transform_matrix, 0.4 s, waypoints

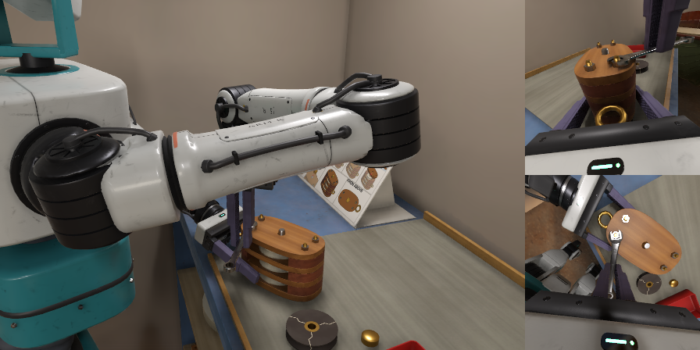R 352 -72 131, 1 -1 -100, 60 -80 1, 13. L 435 -59 34, 22 -93 -31, -97 -23 0, 98. Base. Camera -59 -652 552, 58 72 -38, 79 -62 1
right matrix: 0.800 0.600 0.007 0.352 0.600 -0.800 -0.006 -0.072 0.002 0.008 -1.000 0.131; gripper: 0.013
left matrix: 0.065 -0.974 0.216 0.435 -0.301 -0.226 -0.927 -0.059 0.951 -0.005 -0.308 0.034; gripper: 0.098
base: 0.000 0.000 0.000

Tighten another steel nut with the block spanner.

right matrix: 0.871 0.492 -0.001 0.346 0.492 -0.871 -0.001 -0.065 -0.001 0.001 -1.000 0.131; gripper: 0.000
left matrix: 0.082 -0.964 0.252 0.438 -0.298 -0.265 -0.917 -0.059 0.951 0.000 -0.309 0.034; gripper: 0.088
